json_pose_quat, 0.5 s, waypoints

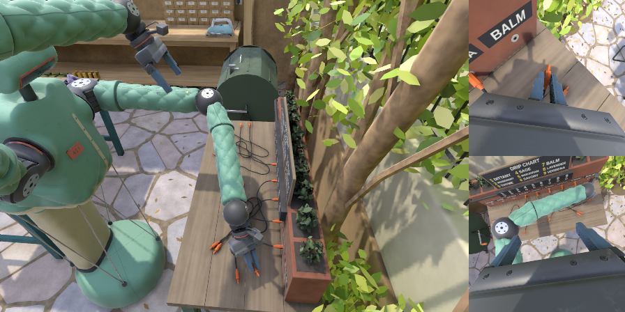R 554 31 1381, 50 0 -87, 1 -100 0, 110. L 844 -316 863, 34 -50 -80, -83 -56 0, 13. Base. Camera 817 -717 1761, -7 73 -68, 100 8 -1
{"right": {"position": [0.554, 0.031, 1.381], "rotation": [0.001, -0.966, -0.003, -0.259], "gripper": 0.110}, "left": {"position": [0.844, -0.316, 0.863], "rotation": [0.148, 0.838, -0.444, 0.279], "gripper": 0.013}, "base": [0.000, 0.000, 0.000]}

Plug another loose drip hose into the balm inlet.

{"right": {"position": [0.555, 0.032, 1.381]}, "left": {"position": [0.867, -0.330, 0.866], "rotation": [0.044, 0.937, -0.131, 0.321], "gripper": 0.000}}
